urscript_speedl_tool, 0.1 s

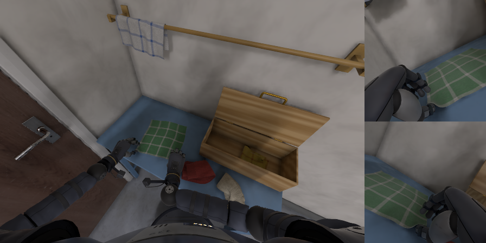R -50 688 299, -6 83 56, 22 -53 82, 22, tips 15 29 124, 21 66 126, 4 65 125, -12 62 122, -28 66 109. L -252 687 352, 34 83 44, -22 53 -82, 23, tips 15 -29 124, 21 -67 126, 4 -66 125, -12 -63 121, -28 -64 109. Base. Head 0 52. Camera 719, 0 79 61, 100 0 0

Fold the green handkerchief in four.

speedl(in_tool([0.009, -0.039, -0.017, 0.00, 0.00, 0.00]), a=5) # right
rq_move(195) # right
set_thumb([0.000, 0.000, 0.000]) # right
set_index([-0.001, -0.012, -0.001]) # right
set_middle([0.000, 0.000, 0.000]) # right
set_ring([0.000, 0.000, 0.000]) # right
set_little([0.000, 0.000, 0.000]) # right
speedl(in_tool([0.000, 0.040, -0.030, 0.00, 0.00, 0.00]), a=5) # left
rq_move(192) # left
set_thumb([0.000, 0.000, 0.000]) # left
set_index([0.000, 0.000, 0.000]) # left
set_middle([0.000, 0.000, 0.000]) # left
set_ring([0.000, 0.000, 0.000]) # left
set_little([0.000, 0.000, 0.000]) # left
set_base([0.000, 0.000, 0.00])
set_head([0.00, 0.00])
